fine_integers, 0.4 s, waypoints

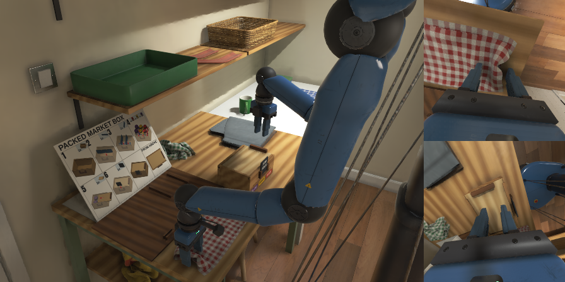R 438 -319 206, 0 0 -100, -96 28 0, 30. L 421 212 24, 0 -5 -100, 1 100 -5, 54. Base. Camera 6 806 815, 44 -76 -48, -86 -51 0
43766,-31866,20634,-18861,25099,28,2954,42139,21249,2426,161,31405,-781,5390,0,0,0

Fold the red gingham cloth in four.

43771,-31863,20631,-18861,25100,29,2954,42202,22345,2728,154,31399,-563,4888,2,-17,-6
